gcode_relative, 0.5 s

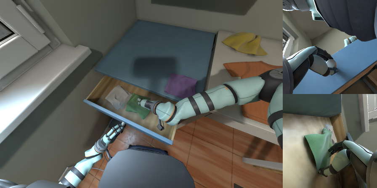R 458 43 641, 44 5 -90, 23 96 17, 59, tips 13 3 104, 18 74 105, 3 74 105. L 303 147 662, 76 -64 -14, -11 8 -99, 26, tips 13 -22 105, 18 -59 105, 3 -62 104. Base. Head 9 41. Camera 257 13 1150, 45 11 -88, 14 -99 -5

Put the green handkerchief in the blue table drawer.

T1 G91 G1 X9.6 Y0.1 Z0.9 A-0.3 B-0.5 C-0.2 S57.1
T1 M100 (thumb) 0.4 1.2 1.0
T2 G91 G1 X0.0 Y0.0 Z0.0 A0.0 B0.0 C0.0 S11.6
